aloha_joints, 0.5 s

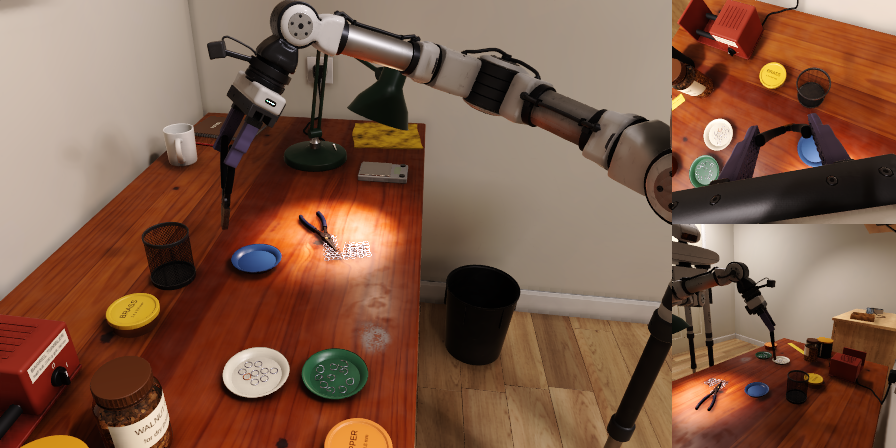R joints 53 94 -72 78 96 -75 -9, 907 -75 263, 46 32 -83, 57 -82 0, 55. Torso joints 565. Camera 610 672 596, 14 -85 -51, -99 -16 0
[0.925, 1.643, -1.255, 1.369, 1.669, -1.301, -0.153, 0.50, 0.565]

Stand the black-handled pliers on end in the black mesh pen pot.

[0.769, 1.687, -1.341, 1.175, 1.469, -1.133, 0.180, 0.41, 0.565]
